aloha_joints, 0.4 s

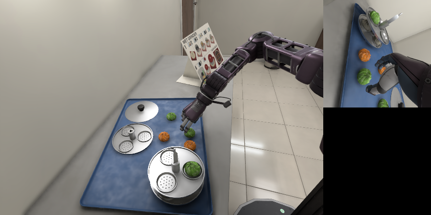R joints 95 80 -113 124 60 -36 4, 445 -259 56, 25 -18 -95, 67 74 3, 56, tips 13 5 104, 20 73 106, 5 74 105, -8 34 56, -18 33 50. Torso joints 612. Base. Camera 486 258 555, 10 -79 -61, -99 -6 -9
[1.666, 1.404, -1.972, 2.170, 1.040, -0.634, 0.070, 0.69, 0.013, 0.005, 0.104, 0.020, 0.073, 0.106, 0.005, 0.074, 0.105, -0.008, 0.034, 0.056, -0.018, 0.033, 0.050, 0.612, 0.000, 0.000, 0.000]

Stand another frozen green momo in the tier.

[1.595, 1.385, -1.987, 2.147, 0.936, -0.576, 0.135, 0.69, 0.013, 0.005, 0.104, 0.020, 0.074, 0.106, 0.005, 0.074, 0.105, -0.008, 0.034, 0.055, -0.018, 0.033, 0.050, 0.612, 0.000, 0.000, 0.000]
